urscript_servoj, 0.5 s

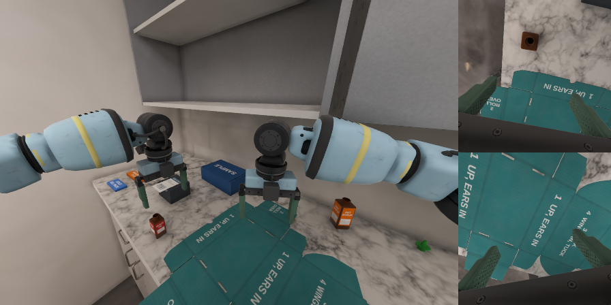R joints 133 24 -91 88 106 -97 72, 515 -96 182, -1 -1 -100, -13 -99 1, 110. L joints 136 27 -100 71 -73 95 -91, 597 192 189, 1 0 -100, 72 -69 1, 110. Torso joints 422. Base. Camera 200 -1 470, 94 0 -34, 0 -100 0
servoj([2.3156, 0.4126, -1.5968, 1.5370, 1.8542, -1.6876, 1.2644]) # right
rq_move(0) # right
servoj([2.3691, 0.4760, -1.7494, 1.2335, -1.2706, 1.6599, -1.5922]) # left
rq_move(0) # left
set_torso([0.422])
set_base([0.000, 0.000, 0.0000])

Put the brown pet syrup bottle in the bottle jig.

servoj([2.3157, 0.4156, -1.5966, 1.5406, 1.8536, -1.6867, 1.2652]) # right
servoj([2.3694, 0.4750, -1.7496, 1.2341, -1.2702, 1.6608, -1.5911]) # left
set_base([0.043, 0.002, 0.0841])
